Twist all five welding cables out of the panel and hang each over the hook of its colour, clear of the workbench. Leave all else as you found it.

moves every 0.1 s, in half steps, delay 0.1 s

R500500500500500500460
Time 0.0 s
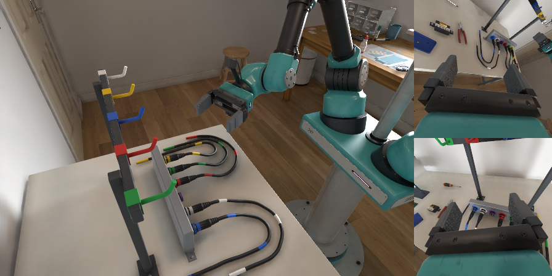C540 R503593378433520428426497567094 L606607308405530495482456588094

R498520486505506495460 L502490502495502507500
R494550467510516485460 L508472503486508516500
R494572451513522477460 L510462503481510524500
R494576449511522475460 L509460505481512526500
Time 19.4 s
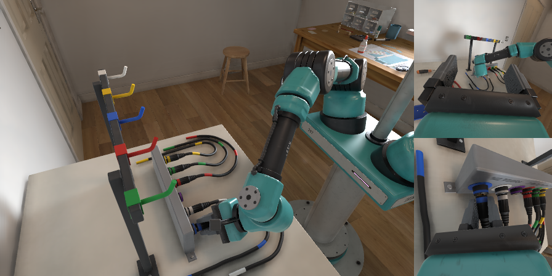C540 R496653338419556516469436570021 L612582311405472515515500599094

R514496502535500514500
R514496502521500509500
R514498502508500503500
hold
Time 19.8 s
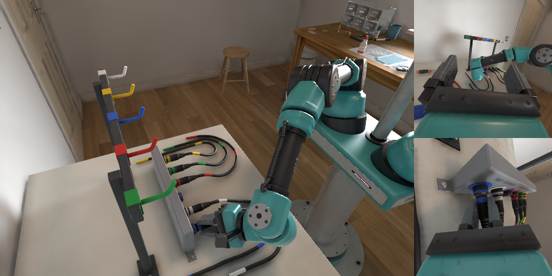C540 R496653338414544526476420555021 L612582311405472515515500599094

hold
R514498502515500508500
R514496502531500514500
R514496502536500517500
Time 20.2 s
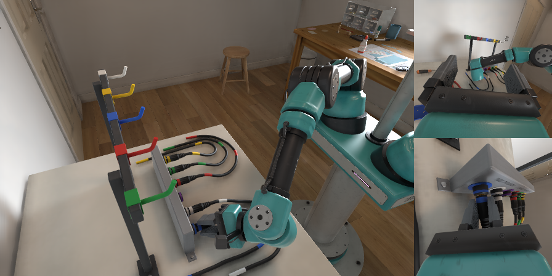C540 R496653338413541527477418552021 L612582311405472515515500599094

R514498500535500514500
R514498500523500509500
hold
hold
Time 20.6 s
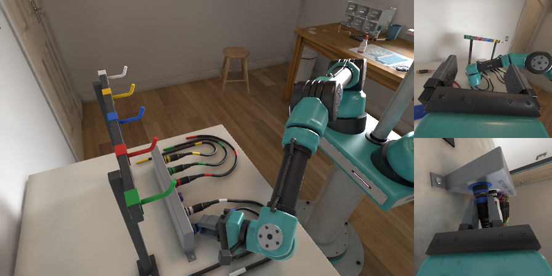C540 R496653338410526535486406532021 L612582311405472515515500599094

R512498499515502508500
R512498499529500514500
R510498499535500514500
R504498497533498514500
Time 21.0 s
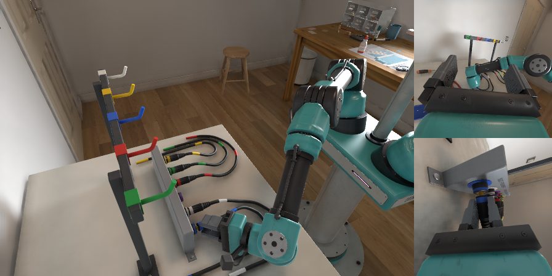C540 R497652338409517538491403522021 L612582311405472515515500599094

R504498498523498511500
hold
hold
R506500501502500500500
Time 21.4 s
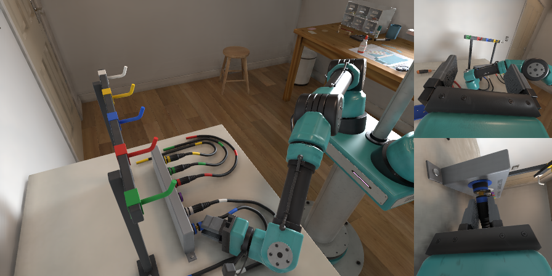C540 R497652338408506539497400508021 L612582311405472515515500599094

R512500503500500500500
R519500508
R527500511
R529500512
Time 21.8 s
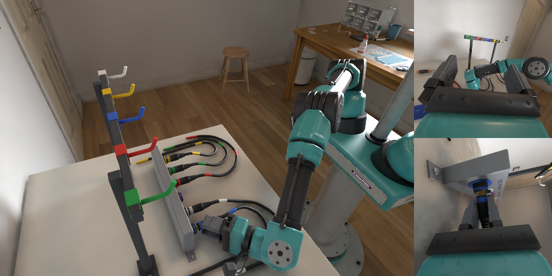C540 R497652338407507537496400509021 L612582311405472515515500599094

hold
R529502510
hold
R527500507
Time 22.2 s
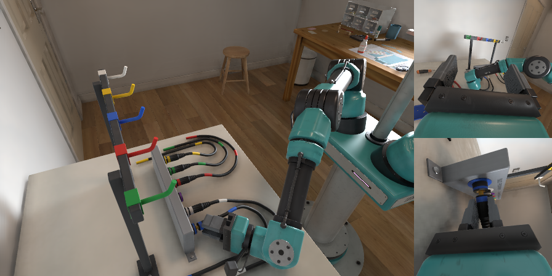C540 R499652339408507538496400508021 L612582311405472515515500599094

R498498496
R483498490500502500500
hold
R500502500
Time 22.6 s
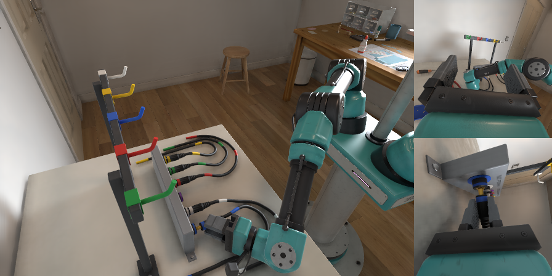C540 R499652338409506541497400508021 L612582311405472515515500599094

R506500503
R508500503
R510500503
R510500503
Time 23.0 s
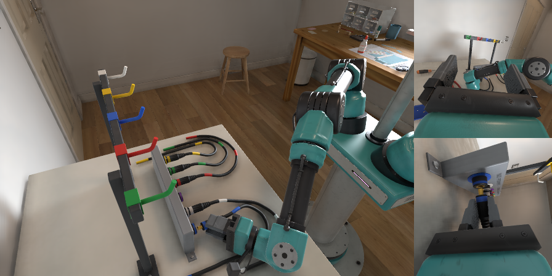C540 R500653339409506540497400508021 L612582311405472515515500599094

hold
hold
hold
R502504500489498491500
R502506498476496481500
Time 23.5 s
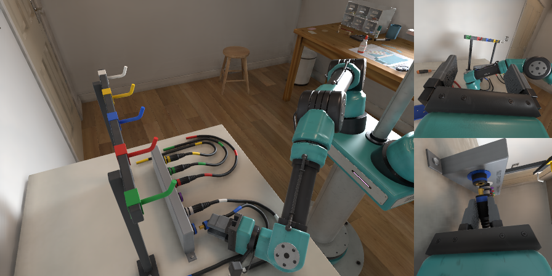C540 R501652339409506540497400508021 L612582311405472515515500599094

R502506498470496478500
R502508498470498478500
R502508498470500478500
R502506498470500478500
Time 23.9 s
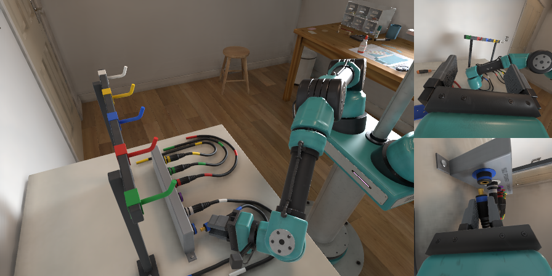C540 R502654339410527534482405527021 L612582311405472515515500599094

R502506498470500480500
R502506496468502480500
R504508497468504480500
R504506497468506482500
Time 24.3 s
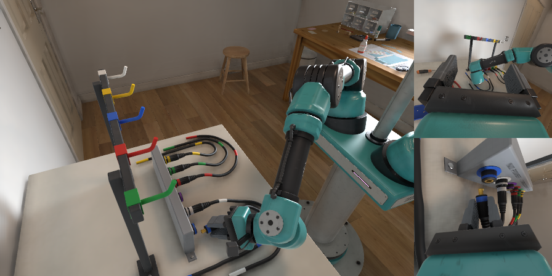C540 R503656338416547526469418548021 L612582311405472515515500599094

R502506498470506482500
R502506498470506482500
R504506497470508482500
R505506495470510482500
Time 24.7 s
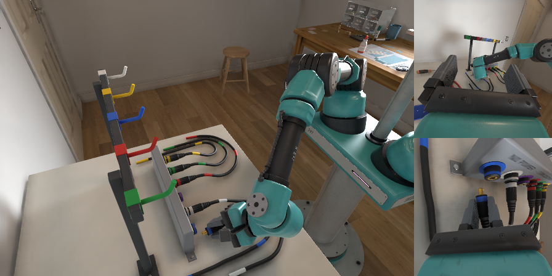C540 R503657338424563517462436567021 L612582311405472515515500599094

R504510497470510482500
R502510498470510482500
R502512498472510482500
R504518498476510485511
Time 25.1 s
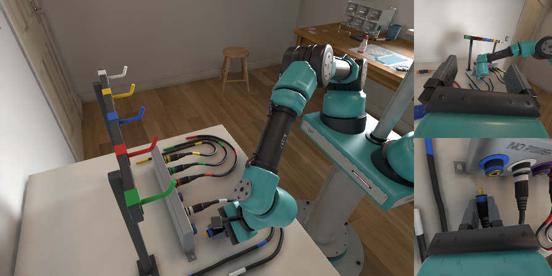C540 R504659336435576505461461583021 L612582311405472515515500599094

R502512498485506490500
hold
R500500500500500500500
hold
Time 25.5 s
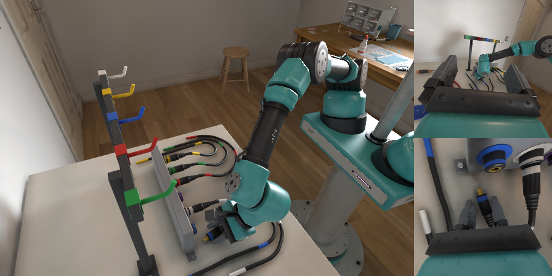C540 R505661336440580500462471588032 L612582311405472515515500599094

hold
hold
R512456503
R528418505498500498500
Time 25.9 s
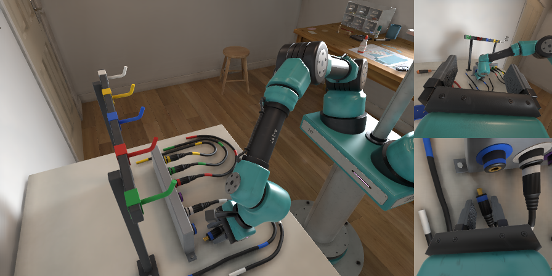C540 R505661336440580501462471588032 L612582311405472515515500599094

R557422499494498487500
R586452492491498475494
R602470488488498470500
R609480485486500468500
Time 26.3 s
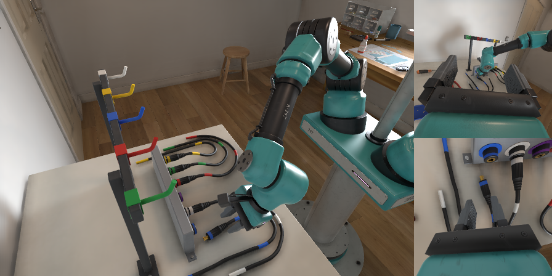C540 R517646336447585496459478588028 L612582311405472515515500599094

R611484485486500468500
R604486487488500470500
R565490492491500479500
R521498496
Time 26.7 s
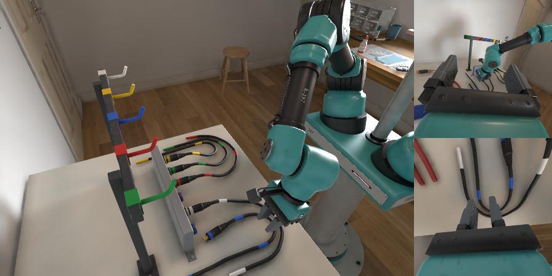C540 R540642333467594487456497590026 L612582311405472515515500599094

hold
hold
hold
R487544492
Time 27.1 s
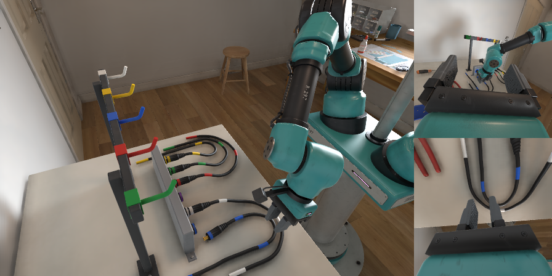C540 R542642333471594485456500590026 L612582311405472515515500599094

R471586486
R471596486
R477578489500498500500
R487558492
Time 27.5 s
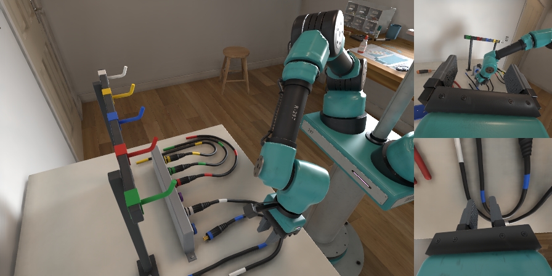C540 R538655330471595486455500590026 L612582311405472515515500599094

R492536497
R498516500
hold
hold
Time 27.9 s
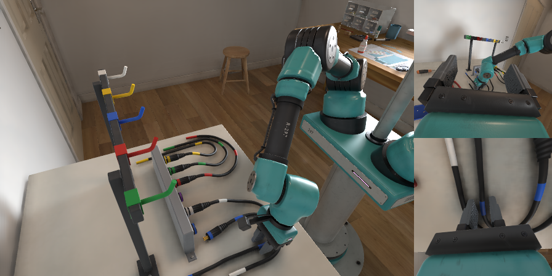C540 R536664329471595485455500589026 L612582311405472515515500599094

R500500500500500500474
hold
hold
hold
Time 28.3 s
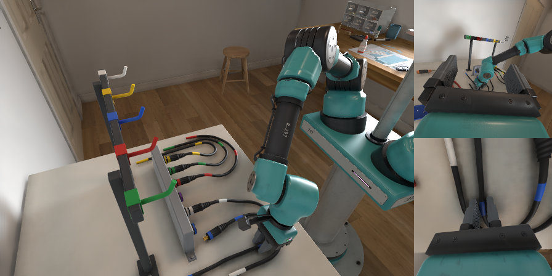C540 R536664329471595485455500589013 L612582311405472515515500599094

hold
hold
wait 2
R496478500498502502500
R490458501498506502500
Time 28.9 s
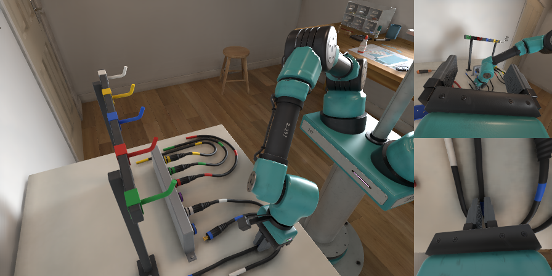C540 R536664329471595485455500589009 L612582311405472515515500599094

R481452504496510503500
R473458507493514505500
R469450506491516505500
R465438506491518505500
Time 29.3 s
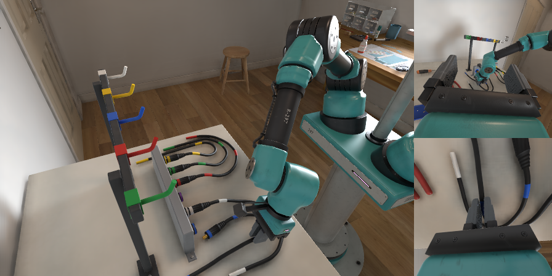C540 R531652331467593484464503593009 L612582311405472515515500599094

R457430509489522507500
R448426512485528508500
R442426513483530510500
R442428511481530510500
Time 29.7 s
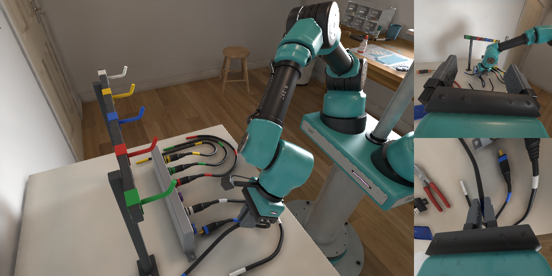C540 R522638333459590482480511597009 L612582311405472515515500599094

R442430511481530510500
R444430511481530510500
R446426512479530509500
R450422512478528511500
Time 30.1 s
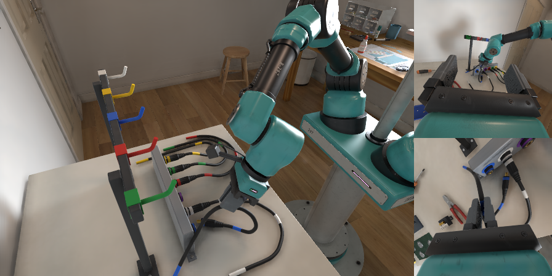C540 R509623335449583479501525597009 L612582311405472515515500599094

R457424509478528511500
R461418507476528511500
R467416506477526509500
R473412507475524509500
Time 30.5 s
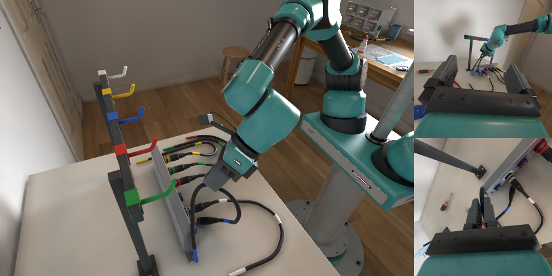C540 R500606337439576477518542589009 L612582311405472515515500599094

R477412509474524511500
R478414515475524509500
R477416521473524507500
R476418529473526507500
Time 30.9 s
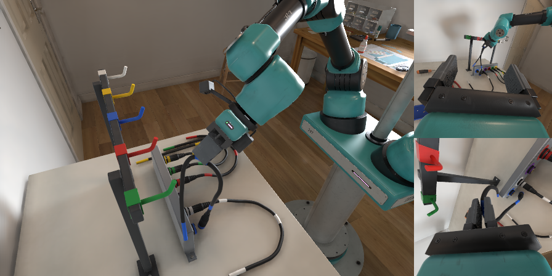C540 R494585341429566475531561573009 L612582311405472515515500599094

R476420535473526507500
R473424541475526507500
R462432548475524507500
R452444551477522505500
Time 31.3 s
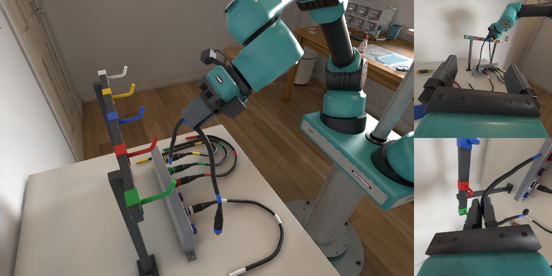C540 R489570348422558477539574555009 L612582311405472515515500599094

R441458551481520504500
R436464547484518502500
R428472546486516502500
R426480541488514503500
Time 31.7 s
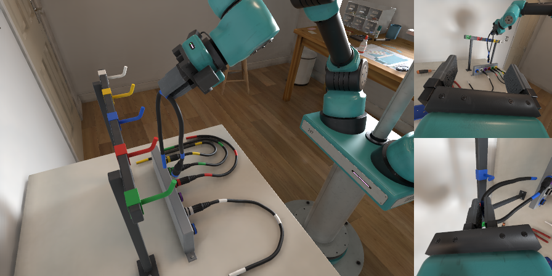C540 R476561359418554481544581538009 L612582311405472515515500599094

R429500534492510503500
R441520523496506503500
R448534514
R452538510498502502500
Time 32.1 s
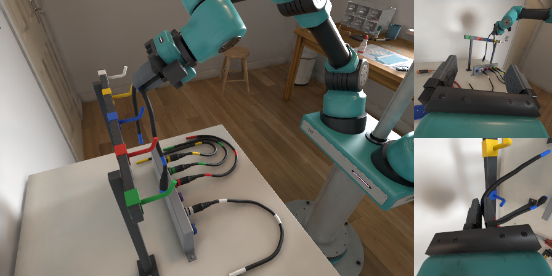C540 R462562366416551483545584530009 L612582311405472515515500599094

R461540505
R471536505500500502500
R484536502
R494538501
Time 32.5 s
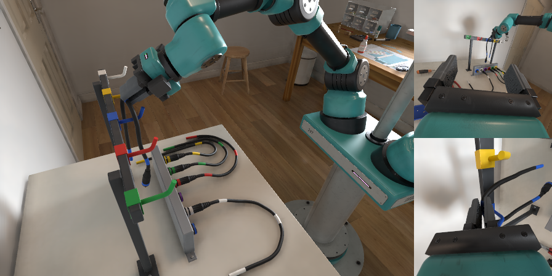C540 R454572367415550483544585530009 L612582311405472515515500599094

R502536500
R502532500498500500530
R500518500
hold
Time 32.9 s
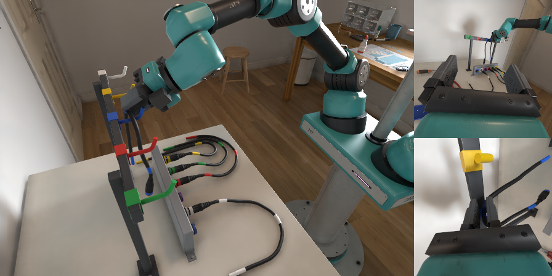C540 R454578367415550483544585529025 L612582311405472515515500599094

hold
hold
hold
hold
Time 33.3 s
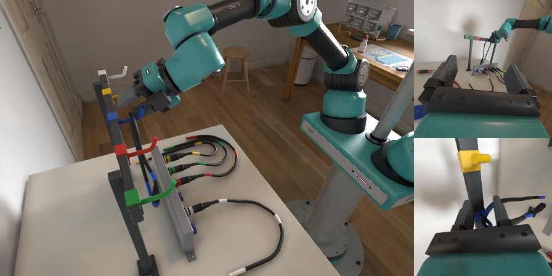C540 R454578367415550483544585529039 L612582311405472515515500599094

hold
hold
R531510514
R561518528502500498500
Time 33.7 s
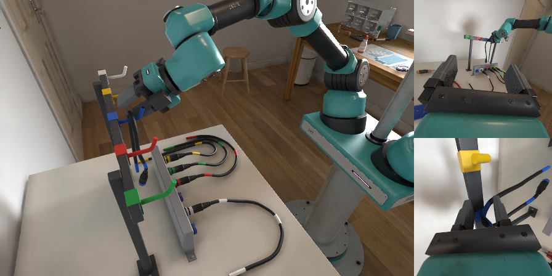C540 R454578367415550483544585529039 L612582311405472515515500599094

R575520531504496498500
R567530526504492497493
R559542513508484497500
R542558499515474496500
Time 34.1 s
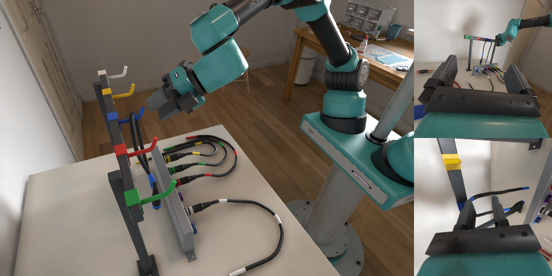C540 R469584373417552481544583533032 L612582311405472515516500599094

R531562490515466496500
R524560489514464498500
R522562487514466500500
R522566485512466499500
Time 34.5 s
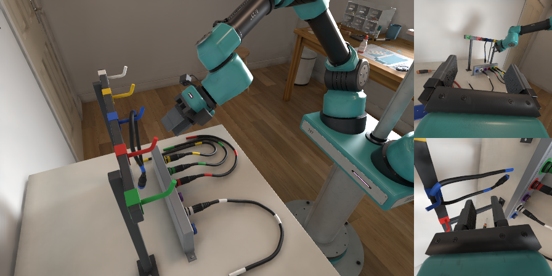C540 R476598371424556467534578552032 L612582311405472515515500599094

R522564485510464499500
R524566485510462501500
R524568485510462503500
R526570483508462503500
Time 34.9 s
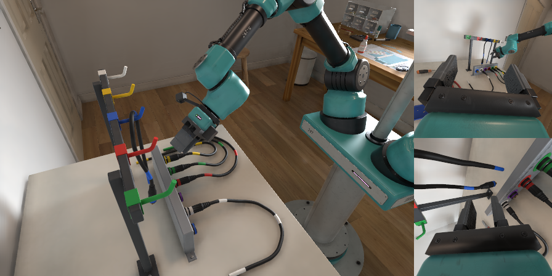C540 R481612367434559452517573566032 L612582311405472515515500599094

R526570483503464504500
R526574483503464504500
R528576481503462506500
R528576485499464508500
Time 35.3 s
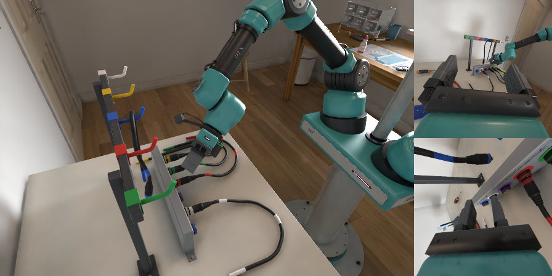C540 R487627363447558438495571571032 L612582311405472515515500599094

R530576484497464510500
R528574483495466511500
R520546488497478508500
R506516499
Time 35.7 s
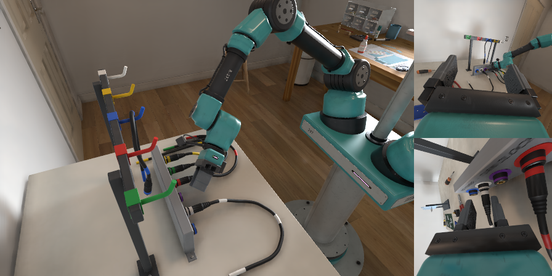C540 R493643360460554425473571565032 L612582311405472515515500599094

hold
R500502500
hold
R500500500
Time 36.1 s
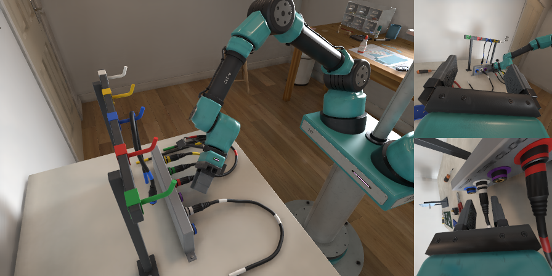C540 R493644360461553425471570565032 L612582311405472515515500599094

hold
hold
hold
hold
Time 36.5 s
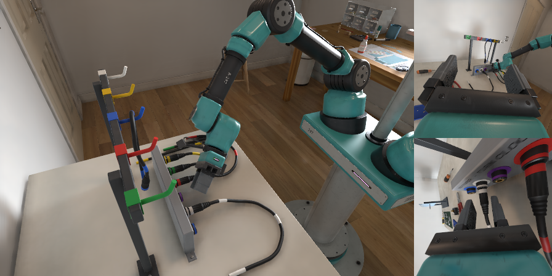C540 R493644360461553425471570565032 L612582311405472515515500599094

hold
hold
hold
hold
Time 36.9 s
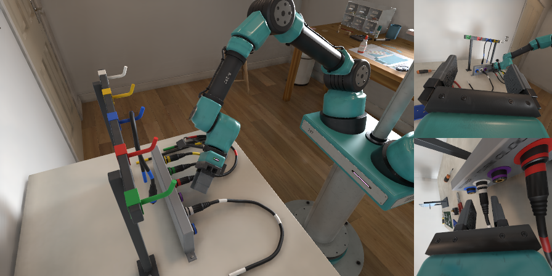C540 R493644360461553425471570565032 L612582311405472515515500599094

hold
hold
hold
hold
